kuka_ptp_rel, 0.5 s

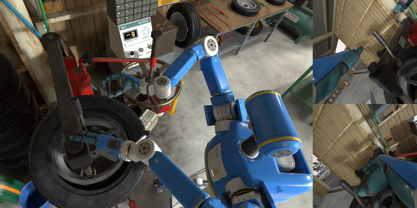R joints 133 80 -109 119 -136 62 -3, 645 -192 1536, 85 49 -20, 49 -87 -5, 55, tips 15 11 124, 21 82 125, 4 82 125. L joints 143 55 -122 103 71 -36 83, 650 34 1462, 46 -10 -88, -86 20 -47, 30, tips 55 -104 74, 27 -143 97, 4 -154 102. Torso joints 789. Base. Camera 518 329 2181, -9 -58 -81, -99 0 11

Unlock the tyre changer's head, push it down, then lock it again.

END
